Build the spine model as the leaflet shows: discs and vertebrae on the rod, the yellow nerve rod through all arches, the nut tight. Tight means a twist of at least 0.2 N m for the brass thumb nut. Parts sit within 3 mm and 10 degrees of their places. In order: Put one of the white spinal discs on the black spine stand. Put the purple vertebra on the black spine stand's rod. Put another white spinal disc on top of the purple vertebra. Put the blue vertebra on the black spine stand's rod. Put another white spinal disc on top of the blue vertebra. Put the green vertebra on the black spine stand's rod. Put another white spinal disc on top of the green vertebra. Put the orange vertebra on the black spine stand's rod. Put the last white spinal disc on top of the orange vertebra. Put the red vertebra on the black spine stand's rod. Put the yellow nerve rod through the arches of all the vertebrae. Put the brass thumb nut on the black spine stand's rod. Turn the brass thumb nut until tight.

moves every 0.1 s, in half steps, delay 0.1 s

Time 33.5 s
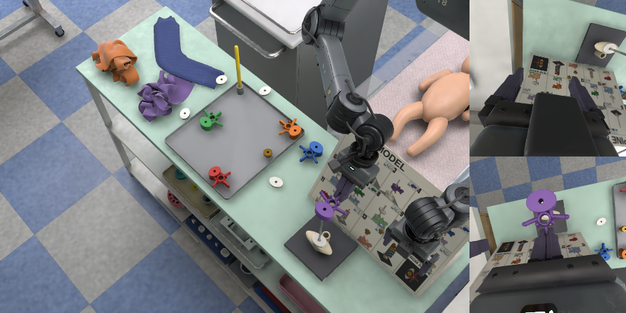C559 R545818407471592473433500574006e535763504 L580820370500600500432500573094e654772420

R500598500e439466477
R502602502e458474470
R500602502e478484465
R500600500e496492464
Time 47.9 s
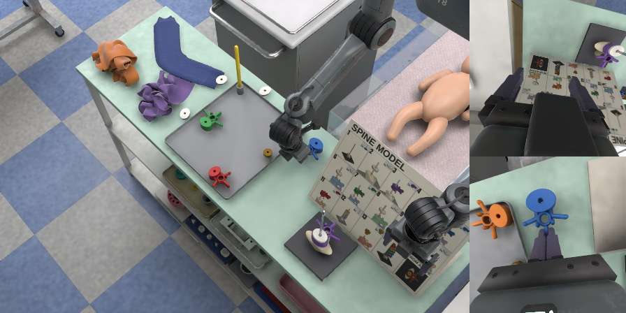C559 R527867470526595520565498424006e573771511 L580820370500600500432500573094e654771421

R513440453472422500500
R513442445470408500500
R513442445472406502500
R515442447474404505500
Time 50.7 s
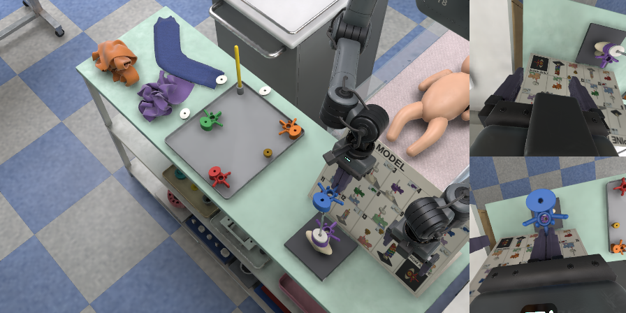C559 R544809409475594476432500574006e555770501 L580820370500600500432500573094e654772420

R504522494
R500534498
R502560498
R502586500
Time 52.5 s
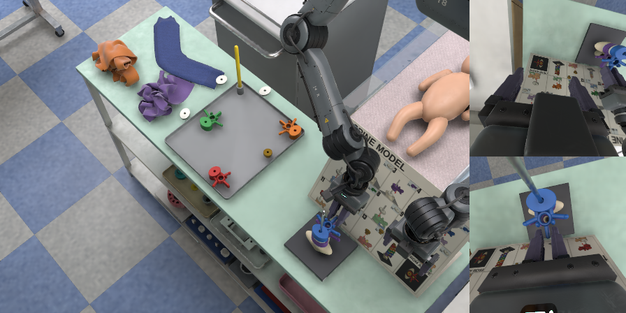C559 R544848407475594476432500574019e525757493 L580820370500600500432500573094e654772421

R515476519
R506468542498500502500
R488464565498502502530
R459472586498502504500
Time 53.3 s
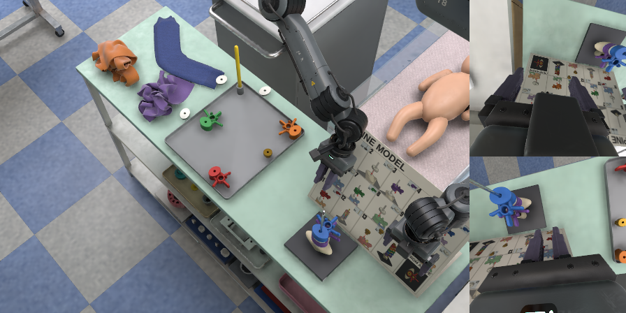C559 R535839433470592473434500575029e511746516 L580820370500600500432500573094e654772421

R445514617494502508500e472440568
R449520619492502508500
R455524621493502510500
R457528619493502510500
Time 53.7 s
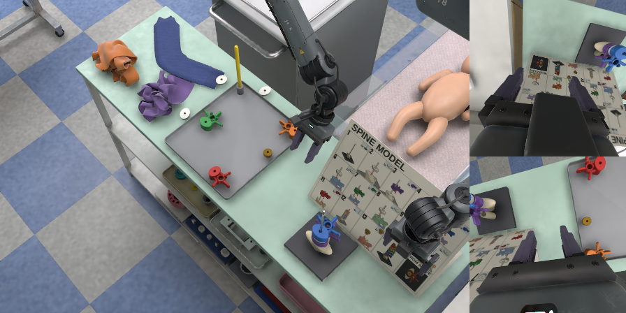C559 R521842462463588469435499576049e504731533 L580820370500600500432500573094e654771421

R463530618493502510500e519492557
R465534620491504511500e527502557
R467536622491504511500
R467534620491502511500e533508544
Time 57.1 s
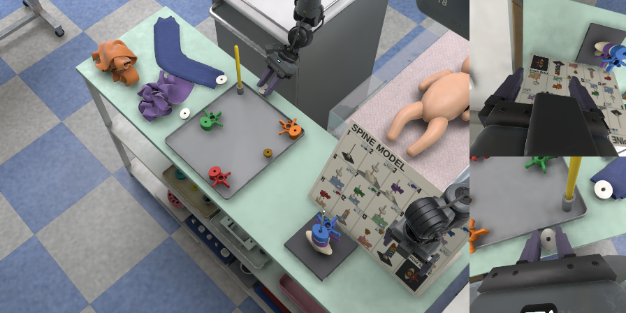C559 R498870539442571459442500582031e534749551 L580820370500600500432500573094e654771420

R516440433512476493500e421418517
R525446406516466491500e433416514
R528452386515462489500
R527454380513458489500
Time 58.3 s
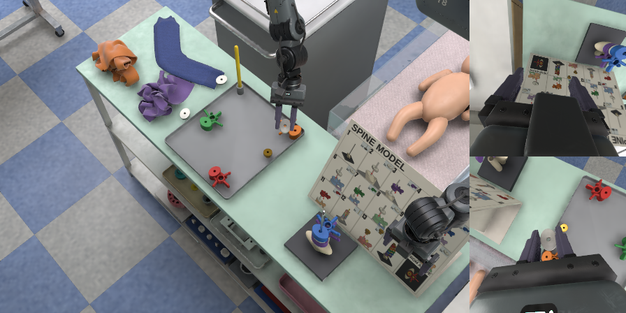C559 R514837475492586450401499513031e502714548 L580820370500600500432500573094e654772420

R530452386496456492500
R527450384494456492500
R527450384492456494500
R527450384490458495500e473496417
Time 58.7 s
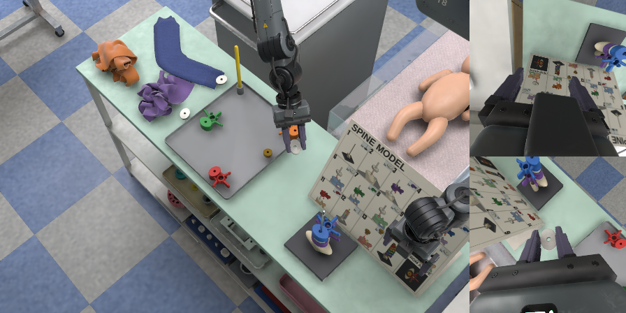C559 R521825446517584448403504476031e495714532 L580820370500600500432500573094e654772420

R530450386486458493500e477496413
R528450386484460493500e483498413
R528452392482462495500e489500416
R524454402482466495500e494496422
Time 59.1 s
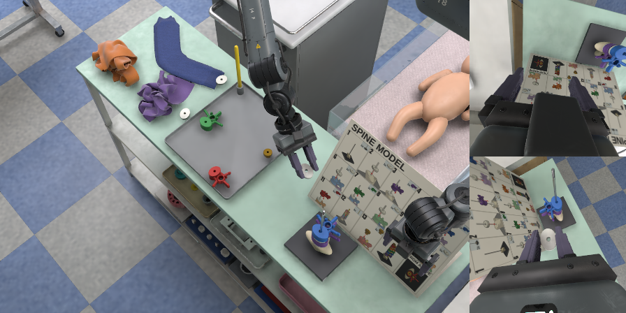C559 R527816424534578448414504450031e491713518 L580820370500600500432500573094e654772420

R518466427486476497500
R509478453492486498500
R507490478496492498500
hold
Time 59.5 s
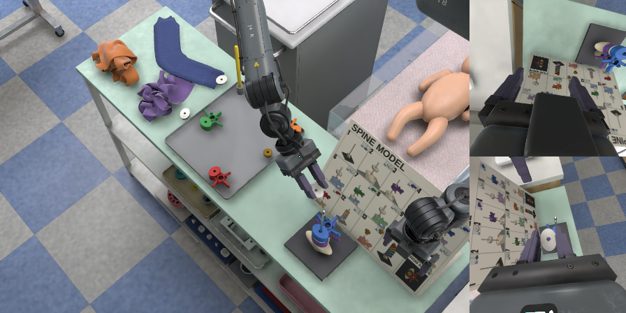C559 R531808408546572448425500434031e490712505 L580820370500600500432500573094e654771420

R500498498498500500500
hold
R500500500
hold
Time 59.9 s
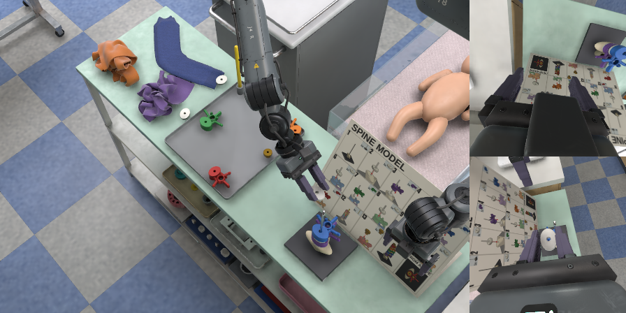C559 R531807406547571447426500433031e490713504 L580820370500600500432500573094e654771420

hold
R503500488
R509502475
R514502461
R517502455
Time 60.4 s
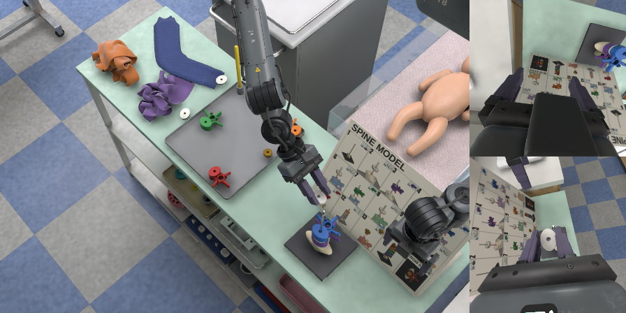C559 R533808403547571448426500433031e491713501 L580820370500600500432500573094e654771420

R514506461
R509510475500500498500
R504518492
R500528498
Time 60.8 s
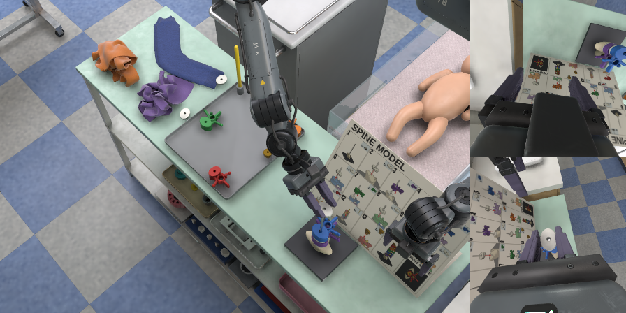C559 R535809396548570448426501433031e493716494 L580820370500600500432500573094e654771420

R500552500
R500574500
R500588500
R500592500
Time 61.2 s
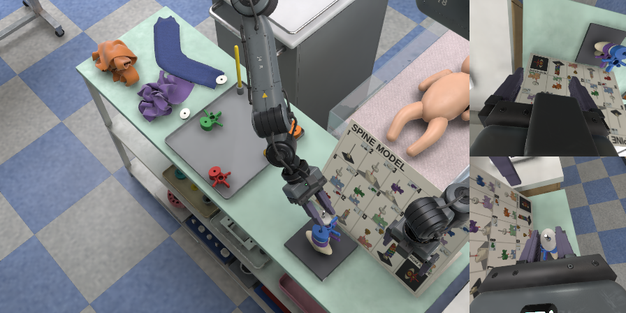C559 R535825396549570448426501433031e498725489 L580820370500600500432500573094e654771420

R500584500
R500566500
R502542498
R500522500500500502515
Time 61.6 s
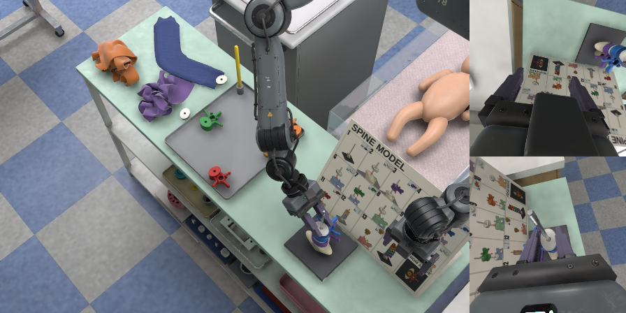C559 R535839396548570448426501433031e503732485 L580820370500600500432500573094e654771420

R500506500500500502510
R500502500500500500500
hold
hold
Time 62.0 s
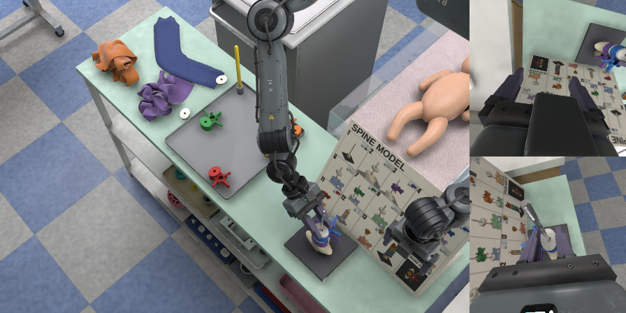C559 R535840396548570448426500432037e505734484 L580820370500600500432500573094e654771420

hold
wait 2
R490494509
R481486521
R466480538502502500500
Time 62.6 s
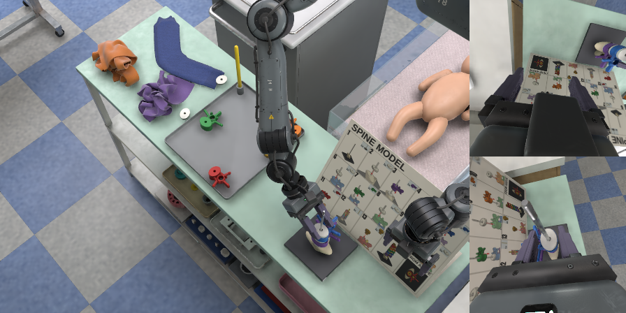C559 R535840396548570448426500432041e504734485 L580820370500600500432500573094e654771420

R457478555504504500500
R446486573512512499500
R441502590520520497483
R438518602528530496500
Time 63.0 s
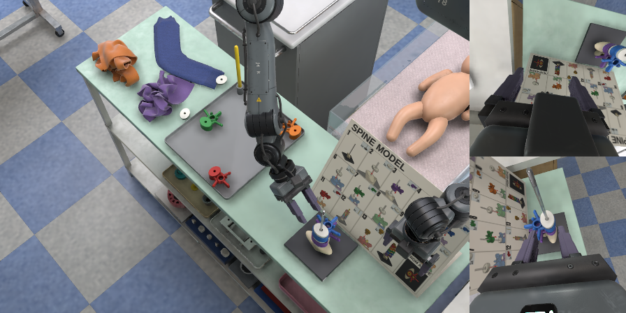C559 R525836408546573449423503436041e498728495 L580820370500600500432500573094e654771421

R436526608530536496500
R434530612530536498500
R434530612530538498500
R434530612528540500500
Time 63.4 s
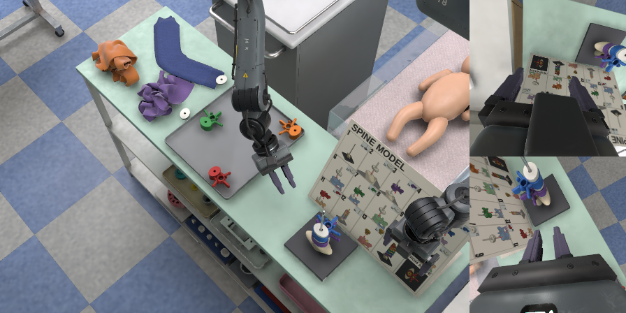C559 R511841431535582455410516459024e495724510 L580820370500600500432500573094e654771421

R434530612528540500500
R434530612526542503500
R434528612524544503500e503488546
R434528614522544505500
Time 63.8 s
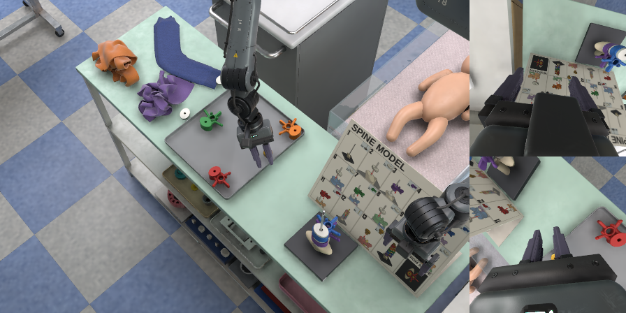C559 R495848459521592465402521498024e496721525 L580820370500600500432500573094e654772421

R432528612520544507500
R434528612518544507500
R434528612516544507500
R434526612515544509500
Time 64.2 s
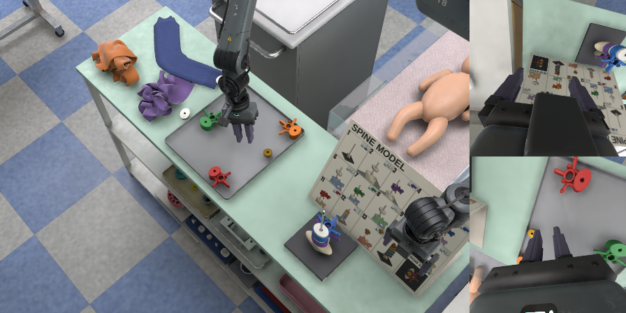C559 R482854481508596474406516529024e497721532 L580820370500600500432500573094e654772421

R434526612515546511500
R436526608513544511500
R441522597511540511500
R458516573507530510500
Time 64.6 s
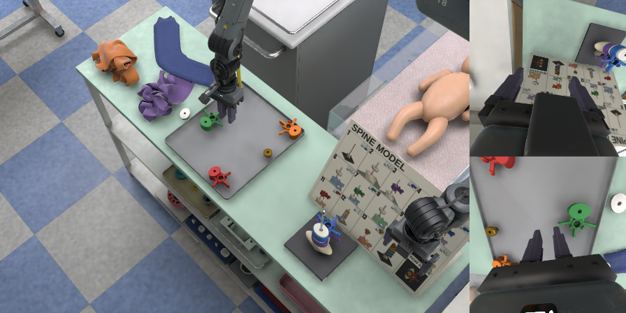C559 R466860508492599485423504564024e501724538 L580820370500600500432500573094e654772421

R473510546502518506500
R487506523502510502500
R494502508502504502500
hold
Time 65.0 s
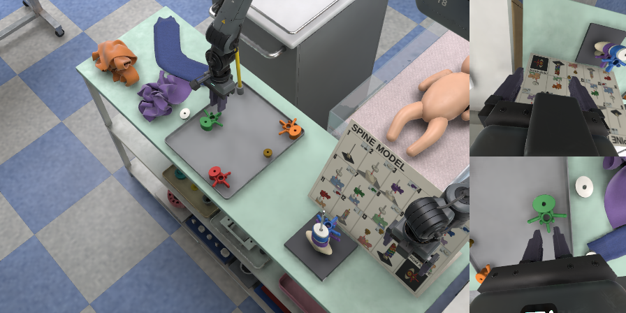C559 R461862517487599489432500573024e502726538 L580820370500600500432500573094e654772421

hold
R500512502500502500500
R500524504498502500500
R504534504498502498500
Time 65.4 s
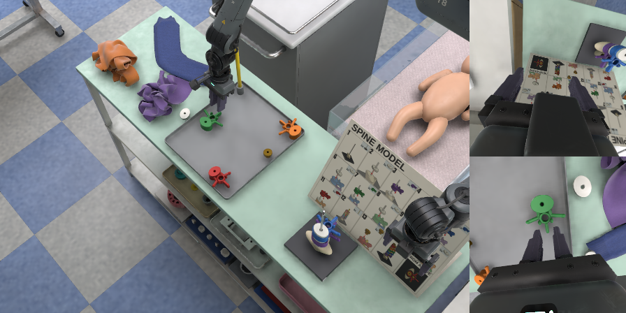C559 R461863518487599489432499574024e503727538 L580820370500600500432500573094e654772421

R502538504
R500534500
R500526500500500500476
R498518500
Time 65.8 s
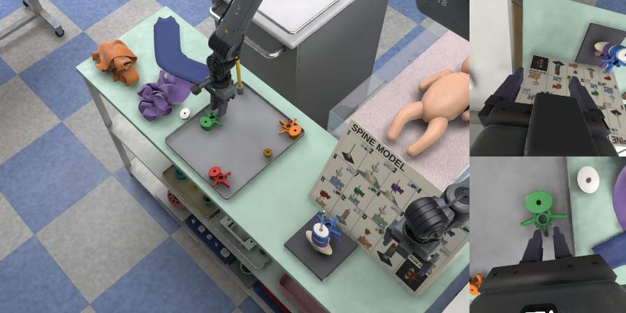C559 R461871518488599488433500574024e506735532 L580820370500600500432500573094e654772420

R500512500
hold
hold
hold
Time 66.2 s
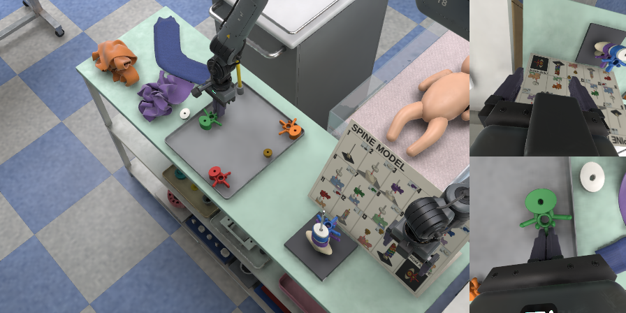C559 R461873518487599488433500574006e507738530 L580820370500600500432500573094e654772421

hold
hold
R500486498
R502468496
R509448485
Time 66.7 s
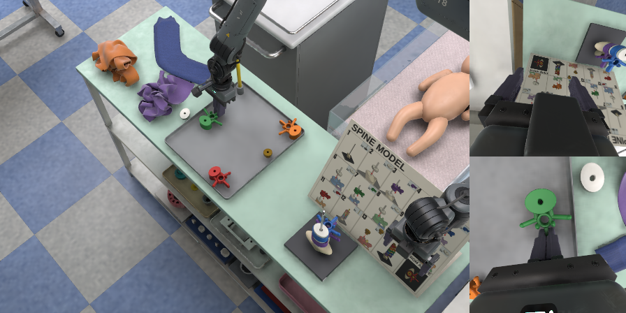C559 R461871518487599488433500574006e507737531 L580820370500600500432500573094e654772421

R526438466
R547438439e478436533
R561442418
R569446406
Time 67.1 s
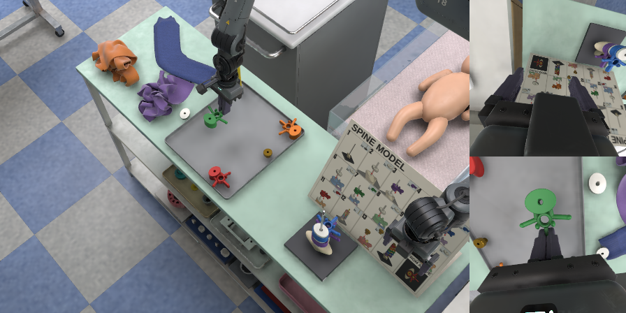C559 R470857506487598489433500574006e501721541 L580820370500600500432500573094e654772421

R571450404
R571450402
R573448402
R573448402
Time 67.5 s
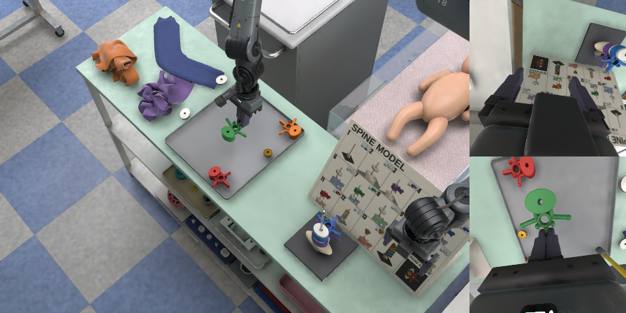C559 R484847487487598489433500574006e500717541 L580820370500600500432500573094e654772421

R573450402
R571450402e485508451
R571450404500498500500e484510439
R571448404
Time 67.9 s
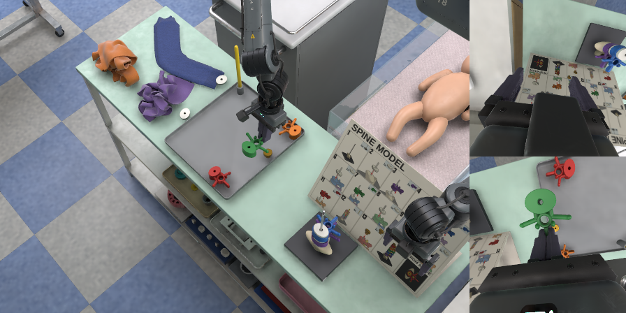C559 R502834463487598488433500574006e496719530 L580820370500600500432500573094e654771420

R573448404
R571448402
R570448400
R571450402
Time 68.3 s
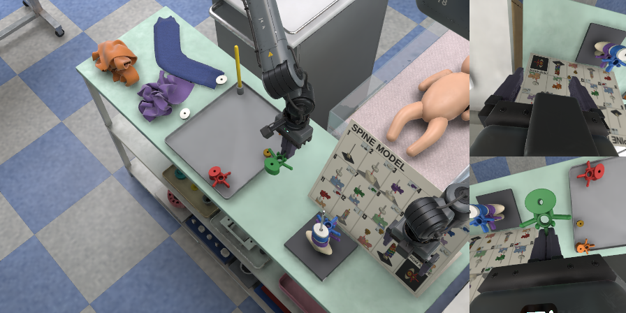C559 R516823444487598488433500574006e495722517 L580820370500600500432500573094e654771420

R571450404e509510379
R569452408e511486369
R563454416e510458367
R544466437e510452395
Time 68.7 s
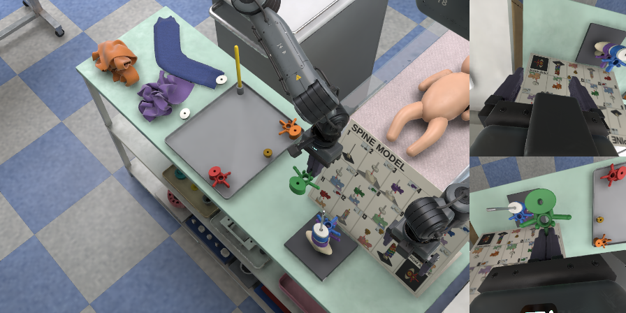C559 R531813423487598488432500574006e497724491 L580820370500600500432500573094e654772420

R528480462e508462433
R515490483e504474464
R506494492e501482482
Re499486490
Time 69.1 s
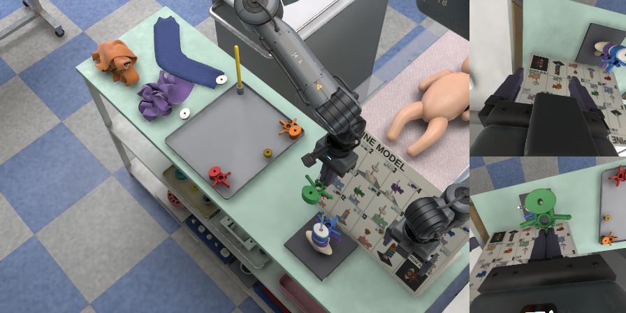C559 R537809416487598488433500574006e498715475 L580820370500600500432500573094e654772420

hold
Re500490494
hold
hold
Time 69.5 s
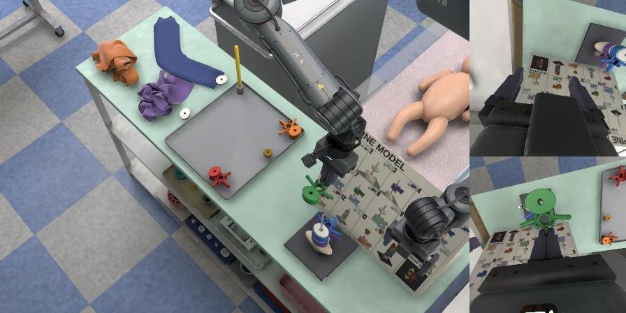C559 R537808416487598488433500574006e498713473 L580820370500600500432500573094e654772421

hold
R508500492
R517500481
R528500470
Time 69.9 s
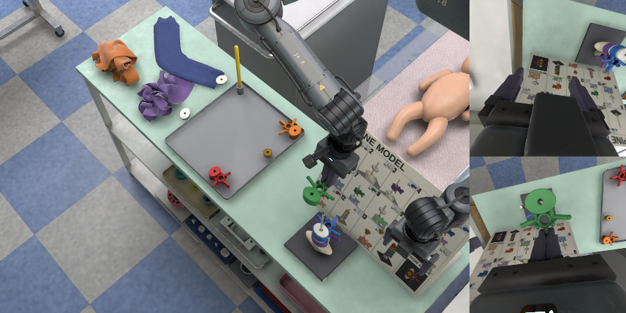C559 R538808415487599488433500574006e498713472 L580820370500600500432500573094e654772421

R534502466
R528506470502500500500
R519508481
R508514492
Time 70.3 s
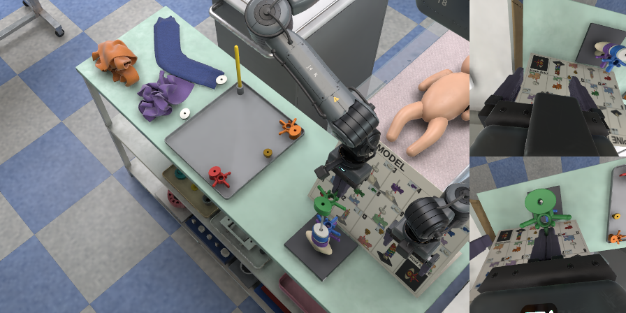C559 R544809408488599489433500574006e503714464 L580820370500600500432500573094e654772420

R502524498
R500546500
R500566500
R500582500
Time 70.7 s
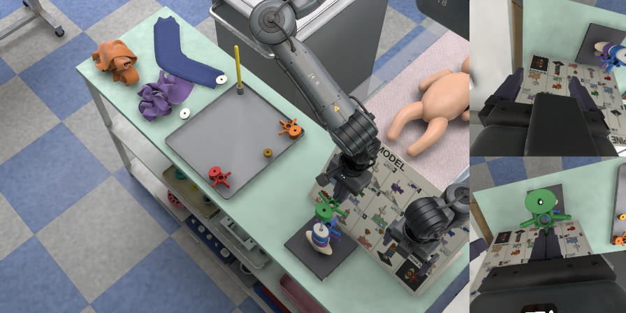C559 R544817407488599490433499574006e506718463 L580820370500600500432500573094e654772421

R500588500
R500580500
R500562500
R500538500
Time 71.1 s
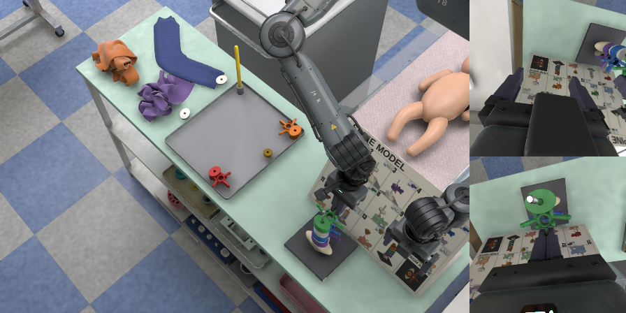C559 R544835407488599490433499574006e511727463 L580820370500600500432500573094e654772420

R500518500498500500514
R500506500500500500513
hold
hold
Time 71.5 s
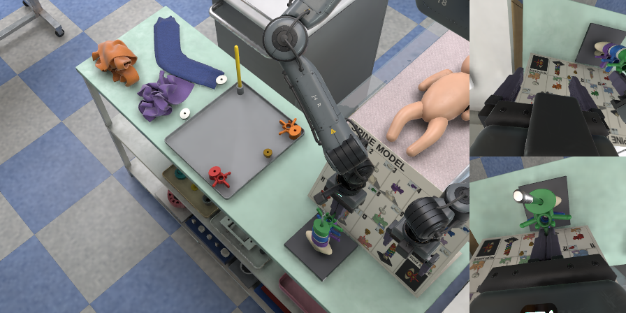C559 R545839407488599489432499574006e513730463 L580820370500600500432500573094e654772420

hold
hold
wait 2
R506490506 L498476498494500506500
R511480515 L496450496489500513500
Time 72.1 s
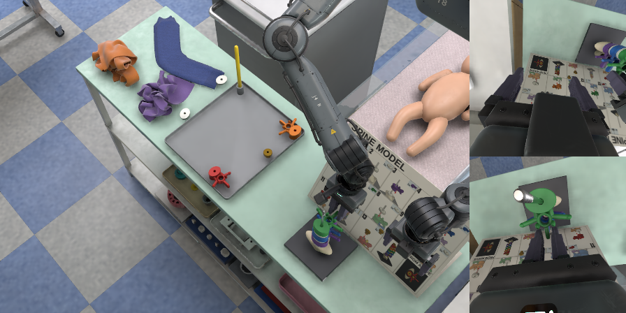C559 R545839408488599489432499574019e512730464 L580820370499600500432500573094e655772421

R504470532500504500500 L496418496481500519500e529498514
R489462551500508502533 L494396494475500525500e537498510
R460464568500514504500e455474547 L494408494479500523500e536498502
R434470578502518506500 L496438496487500517500e524498497
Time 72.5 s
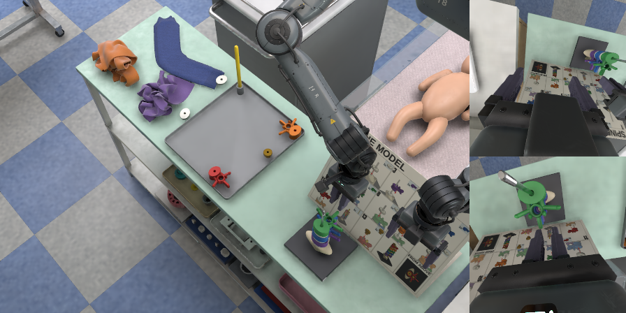C559 R545833414487599490435499576019e508727468 L579803369486598486432500573094e661771423

R415478585502520506500 L496468498492500508500e512498497
R411486587502522506500
R407492589502524508500 L500500500
R407498587502524508500
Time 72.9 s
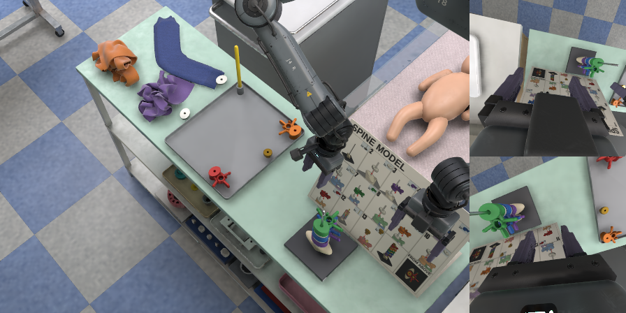C559 R526827435480598494449495586052e495720489 L578795368478596480432500573094e664771422

R407502587502522508500
R405506586500522508500
R405508586500522508500e487472585
R405510586500520508500e492472577
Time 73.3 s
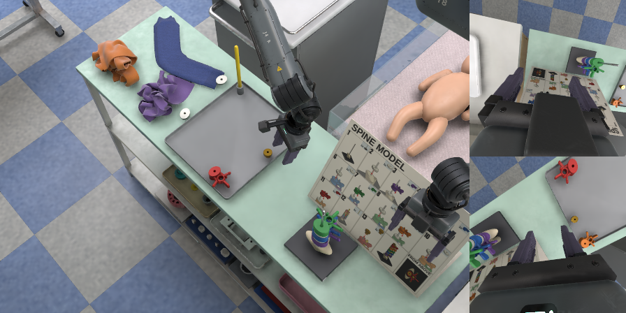C559 R507828452474597498463492593052e491716505 L578795368478596480432500573094e664771422

R405512584499520510500e498478574
R405514584499522510500e504484572
R405514584499522510500e506484564
R405516584499520510500e507484556
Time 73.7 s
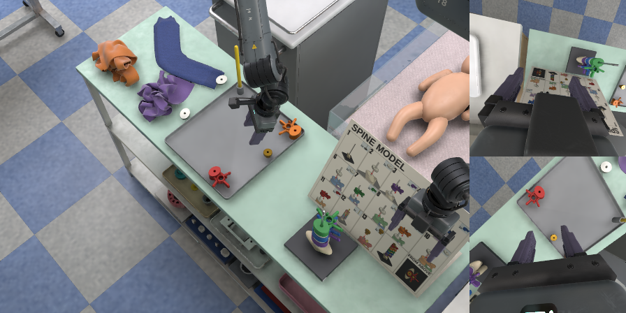C559 R486830470468595503479490597052e491711521 L578795368478596480432500573094e664771422

R405516584497520510500e509488550
R405514584496520508500
R405512584497520510500
R405512584497520510500
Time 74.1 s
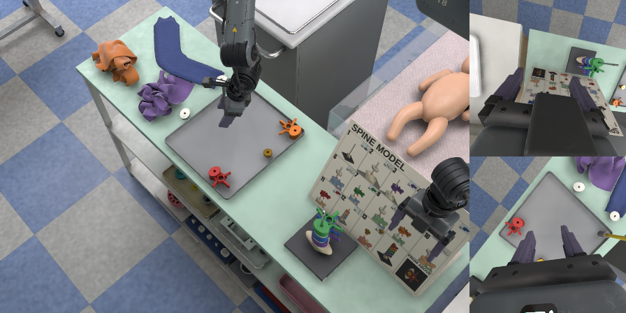C559 R465834489462592506496491600052e493708532 L578795368478596480432500573094e664771422

R407512585497520510500
R407508585497520512500
R411504583497518512500e502506504
R418502575497516510500
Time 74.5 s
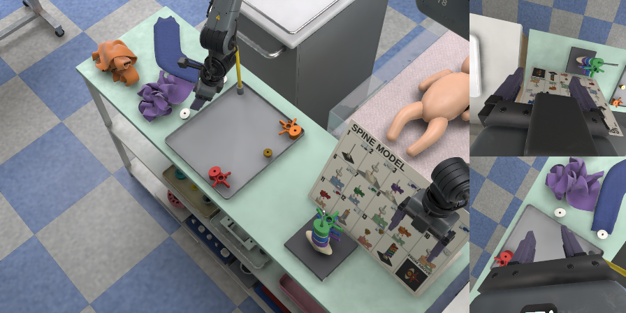C559 R444836508456589511512494599052e495709537 L578795368478596480432500573094e664771422

R437500554496512508500
R462502538498510504500
R483500517
hold
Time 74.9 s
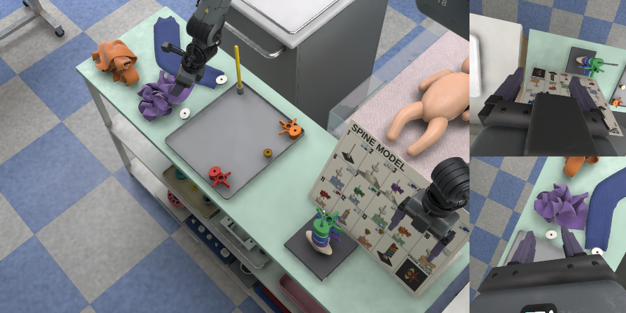C559 R430837521453587513522497598052e495711536 L578795368478596480432500573094e664771422

R500500500
hold
hold
R500508500e500508500 L500508500e502506500
R500522500e500522500 L500522500e502522500
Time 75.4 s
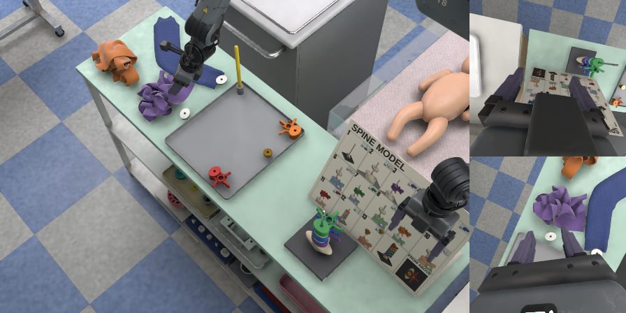C559 R430837521452587513522497597052e495711536 L578795368478596480432500573094e664771422

R502538500e500536500 L502538500e502536500
R500548500e500546496 L500548500e504542500
R500550500e500548494 L500550500e506542498
R500546498e500546498 L500548500e504542500
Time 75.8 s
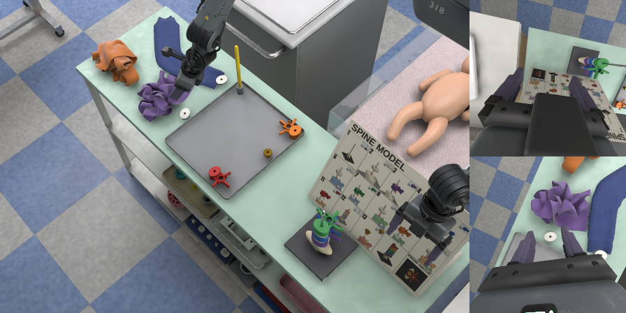C559 R430844521452587513522497597052e495719535 L578802368478596480432500573094e664778422

R500544500e500544500 L500544500e502542500
R500540502e500540502 L500540500e500542502
R500540500e500540502 L500540500e500542502
R500542500e500540500 L500542500e500542500
